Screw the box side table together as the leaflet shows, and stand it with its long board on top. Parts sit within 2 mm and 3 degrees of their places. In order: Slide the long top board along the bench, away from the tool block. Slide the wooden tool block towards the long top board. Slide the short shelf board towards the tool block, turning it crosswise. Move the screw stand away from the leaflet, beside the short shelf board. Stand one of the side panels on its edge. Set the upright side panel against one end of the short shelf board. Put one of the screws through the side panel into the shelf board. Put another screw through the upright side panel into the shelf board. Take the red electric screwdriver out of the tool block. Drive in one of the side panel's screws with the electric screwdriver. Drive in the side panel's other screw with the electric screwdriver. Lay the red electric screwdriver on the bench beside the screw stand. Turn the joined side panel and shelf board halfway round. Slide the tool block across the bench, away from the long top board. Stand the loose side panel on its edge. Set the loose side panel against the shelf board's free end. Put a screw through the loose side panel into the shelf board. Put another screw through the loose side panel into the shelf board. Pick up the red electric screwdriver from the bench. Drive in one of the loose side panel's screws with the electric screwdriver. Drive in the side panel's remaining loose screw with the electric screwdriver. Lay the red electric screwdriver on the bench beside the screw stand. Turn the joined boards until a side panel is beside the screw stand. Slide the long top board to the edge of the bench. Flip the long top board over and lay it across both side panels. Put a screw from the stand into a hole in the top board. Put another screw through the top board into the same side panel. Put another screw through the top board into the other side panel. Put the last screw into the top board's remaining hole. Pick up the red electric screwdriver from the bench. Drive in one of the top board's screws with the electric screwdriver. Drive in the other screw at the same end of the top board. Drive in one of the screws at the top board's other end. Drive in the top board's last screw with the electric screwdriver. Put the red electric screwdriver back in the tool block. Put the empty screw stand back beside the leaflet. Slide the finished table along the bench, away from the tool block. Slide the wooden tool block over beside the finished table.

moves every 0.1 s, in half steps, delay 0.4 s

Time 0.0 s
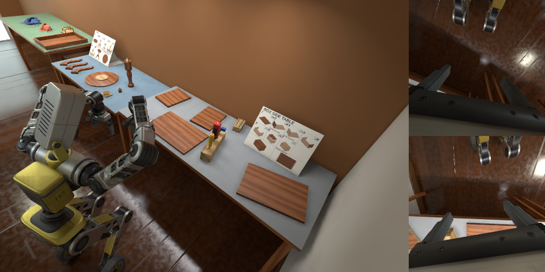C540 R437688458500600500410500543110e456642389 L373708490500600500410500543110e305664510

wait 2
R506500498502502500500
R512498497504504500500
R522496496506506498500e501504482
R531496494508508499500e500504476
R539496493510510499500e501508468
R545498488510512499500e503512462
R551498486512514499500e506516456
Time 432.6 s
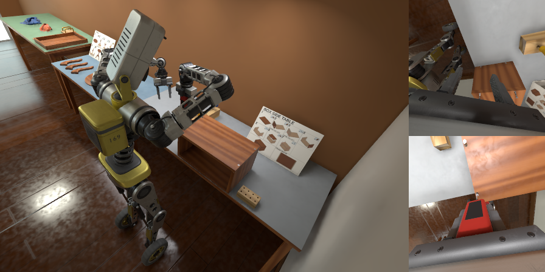C540 R489664502501600502575500434042e525596440 L453684551513594468594500535060e375626558

R500518502
R500518502
R502518502
R504518500
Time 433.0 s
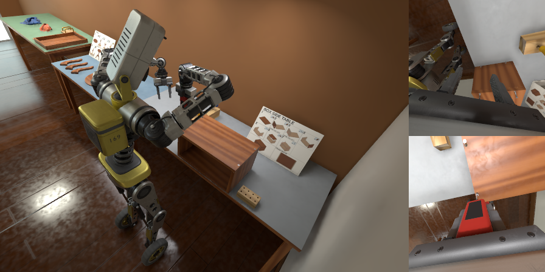C540 R488664502502600501576500435042e525596441 L453684551513594468594500535060e375626558

R504518496
hold
R500518494
R498518496
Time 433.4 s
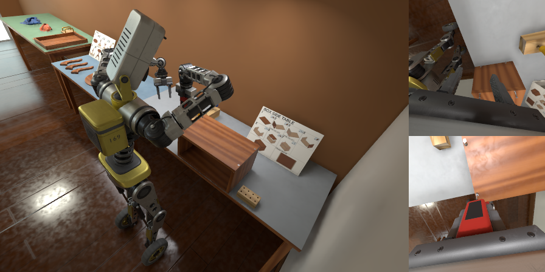C540 R489665503501600501576500435042e525597441 L453684551513594468594500535060e375626558

R496518498
R498518500
R500518500
R502520500
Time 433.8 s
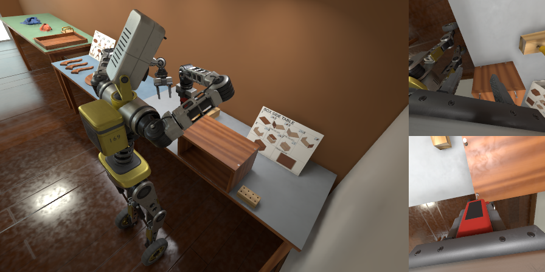C540 R489665502501600502576501435042e525597441 L453684551513594468594500535060e375626558

hold
R502522500
hold
hold
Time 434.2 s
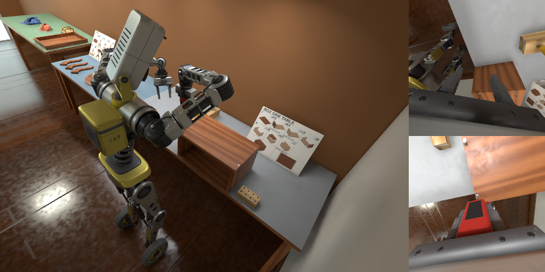C540 R489666502501600501576500435042e525597441 L453684551513594468594500535060e375626558

hold
R500522498
hold
hold
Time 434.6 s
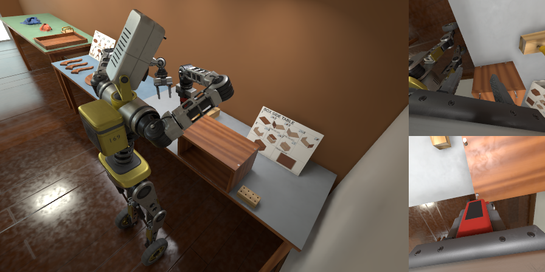C540 R489666502501600501576500435042e525597441 L453684551513594468594500535060e375626558

hold
R502522500
hold
hold
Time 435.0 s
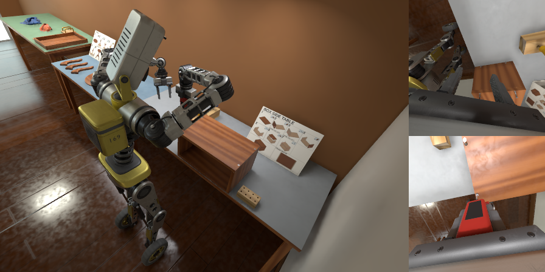C540 R489666502501600501576500435042e525597441 L453684551513594468594500535060e375626558

hold
R500522498
hold
hold
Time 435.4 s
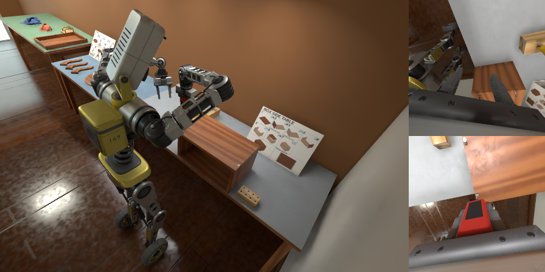C540 R489666502501600501576500435042e525598441 L453684551513594468594500535060e375626558

R502522500
hold
hold
hold
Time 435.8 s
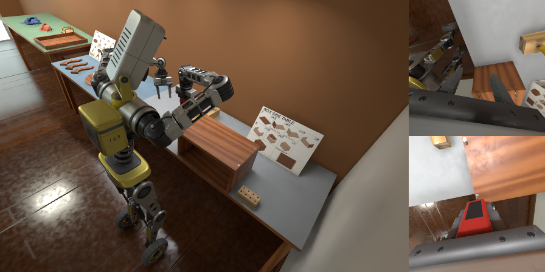C540 R489667502501600501577500436042e525598441 L453684551513594468594500535060e375626558

hold
R500520498
R500522498
hold
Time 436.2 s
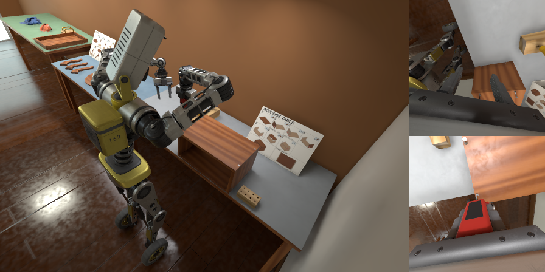C540 R489667502501600501576500435042e525598442 L453684551513594468594500535060e375626558

R502524500
hold
hold
hold
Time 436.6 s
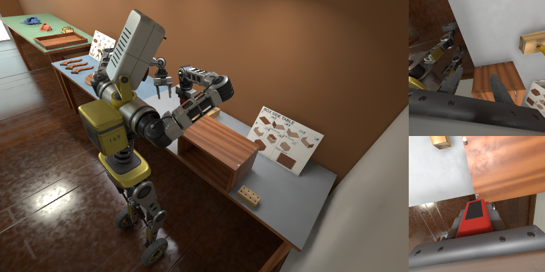C540 R489667502501600501576500436042e525598442 L453683551513594468594500535060e375626558

R502524498
hold
hold
hold
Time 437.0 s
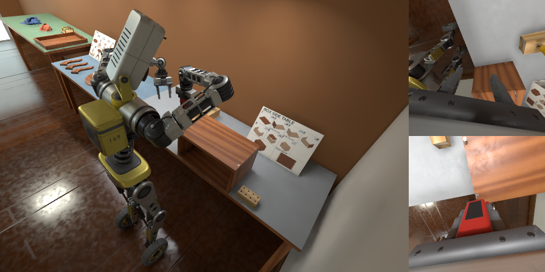C540 R489667502501600501577500436042e525598442 L453684551513594468594500535060e375626558

hold
hold
R500522500
hold
